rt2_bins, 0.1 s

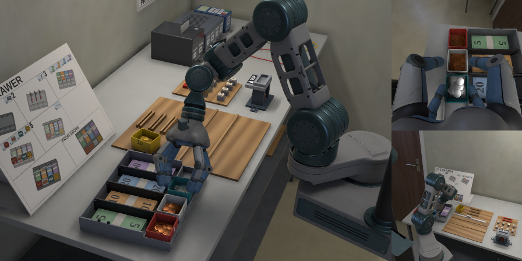R 393 340 72, -23 58 -78, 86 -25 -44, 82, tips 0 -50 157, 50 0 158, 0 51 158, -50 0 157. Camera -261 1213 909, 49 -69 -53, -80 -60 4

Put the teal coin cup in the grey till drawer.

0 128 128 127 126 128 128 112 128 125 128 131 128 128 128 132 128 124 128 128
